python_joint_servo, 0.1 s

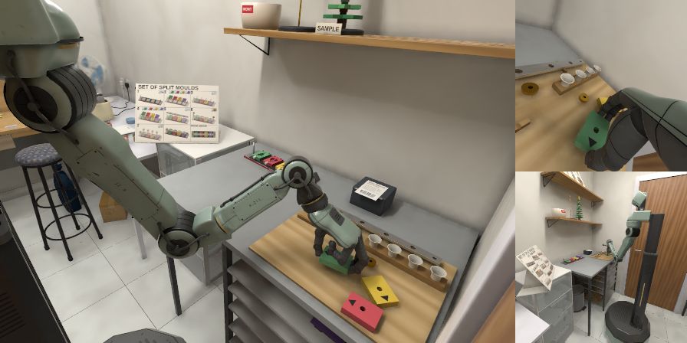R joints 40 25 104 -22 -96 29, 503 -441 49, 1 -2 -100, 21 -98 2, 70, tips 19 11 149, 31 101 150, 8 101 149, -13 49 73. Torso joints 594. Base. Camera -36 -655 594, 64 60 -48, 70 -71 3
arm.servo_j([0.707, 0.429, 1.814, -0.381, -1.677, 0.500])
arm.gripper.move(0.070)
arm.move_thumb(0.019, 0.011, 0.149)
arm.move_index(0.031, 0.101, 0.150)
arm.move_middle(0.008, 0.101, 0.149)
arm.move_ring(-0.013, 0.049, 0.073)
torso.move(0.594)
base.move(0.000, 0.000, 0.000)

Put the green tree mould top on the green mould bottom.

arm.servo_j([0.631, 0.417, 1.872, -0.372, -1.715, 0.468])
arm.gripper.move(0.056)
arm.move_thumb(0.020, 0.032, 0.146)
arm.move_index(0.030, 0.089, 0.149)
arm.move_middle(0.008, 0.091, 0.148)
arm.move_ring(-0.013, 0.050, 0.071)
